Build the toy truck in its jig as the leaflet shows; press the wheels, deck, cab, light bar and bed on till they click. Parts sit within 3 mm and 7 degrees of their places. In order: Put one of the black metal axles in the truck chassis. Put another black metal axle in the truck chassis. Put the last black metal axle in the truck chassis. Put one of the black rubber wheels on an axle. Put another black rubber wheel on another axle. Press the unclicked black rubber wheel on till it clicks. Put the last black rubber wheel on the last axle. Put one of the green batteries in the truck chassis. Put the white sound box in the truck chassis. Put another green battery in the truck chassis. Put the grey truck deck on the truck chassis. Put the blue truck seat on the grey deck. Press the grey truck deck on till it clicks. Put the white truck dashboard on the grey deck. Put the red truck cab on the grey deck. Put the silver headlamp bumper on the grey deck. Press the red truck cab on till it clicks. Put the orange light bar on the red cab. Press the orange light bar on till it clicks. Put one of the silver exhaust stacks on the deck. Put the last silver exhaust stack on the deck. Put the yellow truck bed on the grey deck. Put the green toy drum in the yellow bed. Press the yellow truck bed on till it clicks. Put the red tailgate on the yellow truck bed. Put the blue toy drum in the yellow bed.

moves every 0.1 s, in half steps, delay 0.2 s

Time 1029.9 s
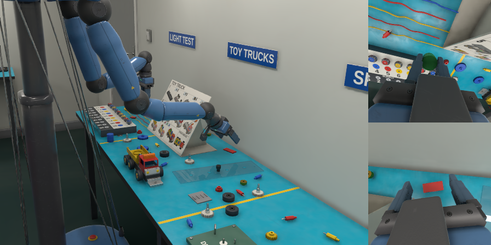C518 R554648656553571547567500426084e455588592 L448627746500600500552500414032e395591691

hold
hold
R500520500500500500490
R502542499
R502546499
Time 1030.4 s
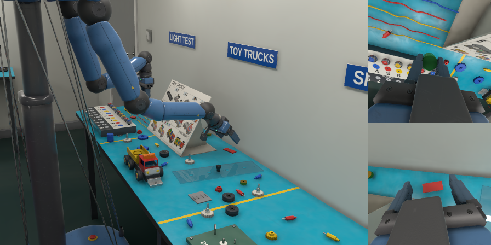C518 R554648656553571547567500425084e454588592 L448627746500600500552500414032e395591691

R499542498500502500500
R499532498
R500520500
R500512500
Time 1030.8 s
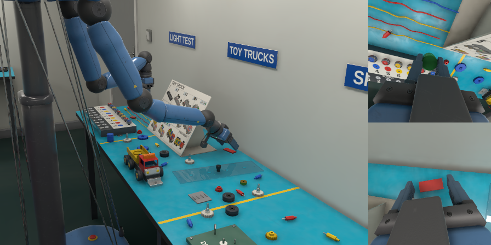C518 R555658656553571547566500425074e458586594 L449627746500600500552500414032e395591691

hold
R500502500
R500500500500500500460
R500500500500500500460
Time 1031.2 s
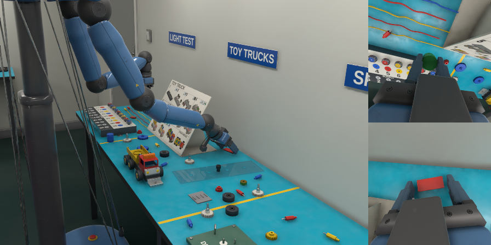C518 R555661656553571547566500425074e459585595 L448627746500600500552500414032e395591691

R500500500500500500460
R500500500500500500460
R500500500500500500490
R500500500500500500490
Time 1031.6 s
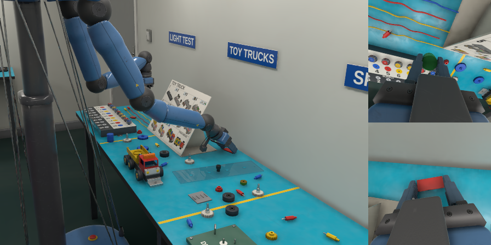C518 R555661656553571547566500425059e459585595 L448627746500600500552500414032e395591691

R500500500500500500490
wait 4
R500478500
R501454497
R507444483499508498500
R515446465500518496500
R523460449501526493500
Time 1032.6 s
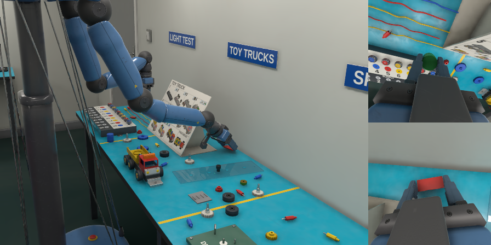C518 R555655655554571546565500424059e455587593 L449627746500600500552500414032e395591691

R522472439501528493500
R490470435493520499500
R453464437484508508500
R425462445480498513500
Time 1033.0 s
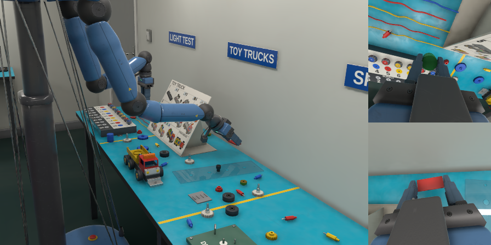C518 R559647645563568537552498415059e451589590 L448627746500600500552500414032e395591691

R412462454480492518500
R409460461483490518500
R409460461483488518500
R410460460484488517500
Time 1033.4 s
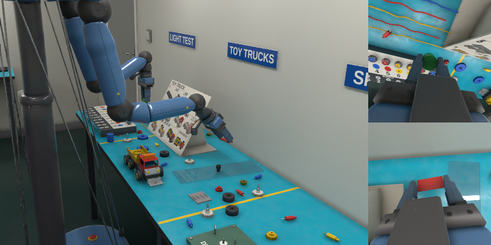C518 R544639633557578526552491415059e439593583 L448627746500600500552500414032e395591691

R410460460484488517500
R409458461486488516500
R409458461488488516500
R409458462489488517500
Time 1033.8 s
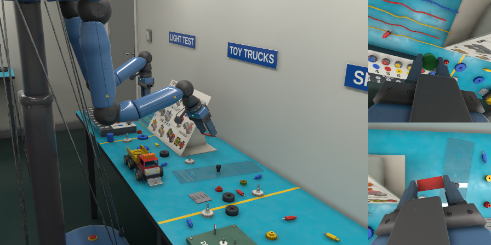C518 R525629623545587520559488420059e427595578 L449627746500600500552500414032e395591691

R411456461489488517500
R410456460488488516500
R411458461490488515500
R418462465491490514500
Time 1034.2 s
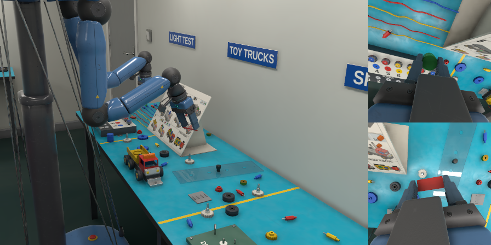C518 R505619614533593516567489426059e418595574 L448627746500600500552500414032e395591691

R432468471493492513500
R459482483496494509500
hold
R499500503
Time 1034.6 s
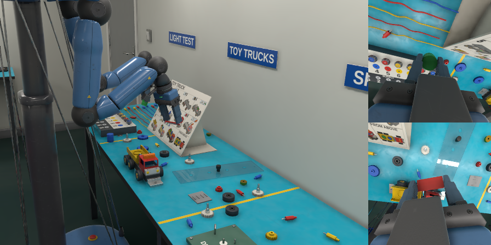C518 R487611606524597511572490432059e411594570 L448627746500600500552500414032e395591691

hold
hold
hold
hold
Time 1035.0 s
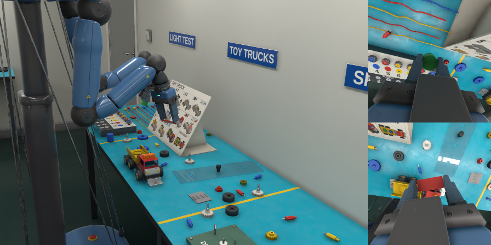C518 R486610606521597511573491432059e411594570 L449627746500600500552500414032e395591691

hold
hold
B497501500
R498500501 B489503500
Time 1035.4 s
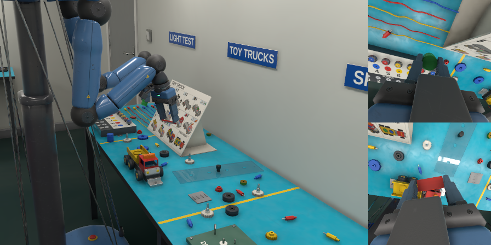C518 R486610606522597511573491433059e411594570 L448627746500600500552500414032e395591691

B478507500
B466511500
B456515500
B449517500
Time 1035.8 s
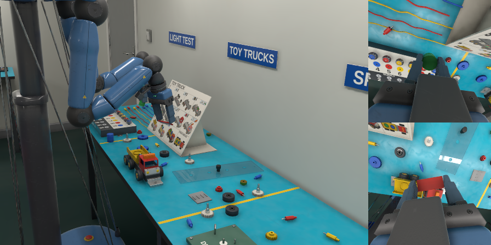C518 R480611605521597511573492433059e406594569 L443628745499600500552500414032e390591690

B445519500
B443519500
B443519500
B446518500
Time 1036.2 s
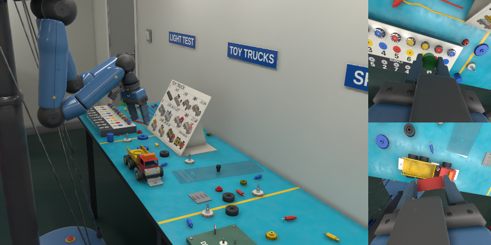C518 R454610602522597511573491433059e383594566 L417627742500600500552500414032e367591688

B452516500
R502500499 B459514500
B468511500
B478507500
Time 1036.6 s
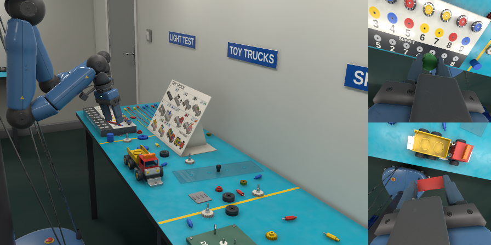C518 R427610598522597511573491433059e353594563 L390627738500600500552500414032e337591684

B490503500
hold
hold
hold
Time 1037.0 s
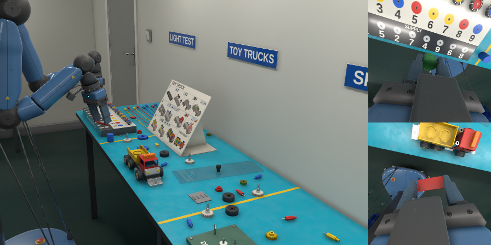C518 R421610598522597511573491433059e346594562 L384627738500600500552500414032e331591683

hold
hold
hold
hold
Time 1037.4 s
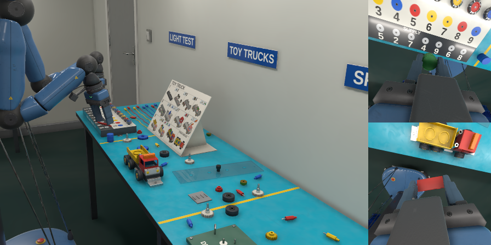C518 R422610598521597511573491433059e347594562 L385627738500600500552500414032e331591683

hold
hold
L532502483499514498500
L563506464498528496500
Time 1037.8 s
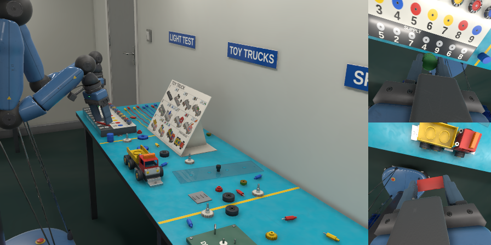C518 R422610598522597511573491433059e347594562 L385627738500600500552500414032e331591683

L577506454499534494500
L580506446499536494500
L582506440497536495500
L579508435496536493500
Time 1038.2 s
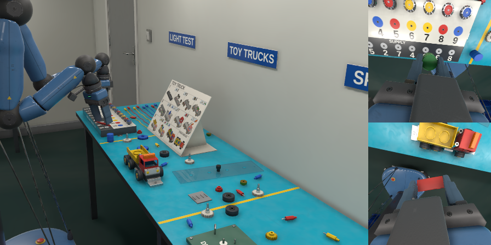C518 R422610598522597511573491433059e347594562 L398629730503600499533498405032e335590683

L574506431496536493500
L570504426496536493500
L568504420496536493500
L566504415496536493500
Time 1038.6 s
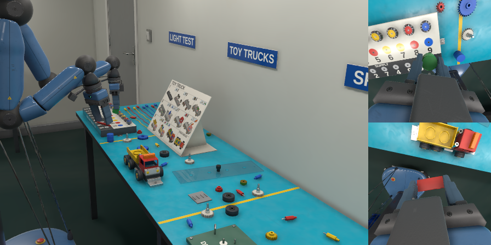C518 R422610598521597511573491433059e347594562 L416630715506600496505495400032e342589681

L559504412496536493500
L556504409496536493500
L551504405497536495500
L546502403497534495500
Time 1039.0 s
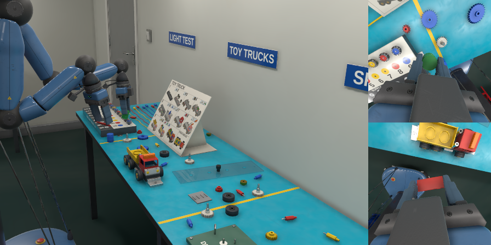C518 R422610598521597511573491433059e347594562 L430631696509599491477493403032e349587678

L540502401494534494500
L537502399494534494500
L531500397494532494500
L526500395494532494500
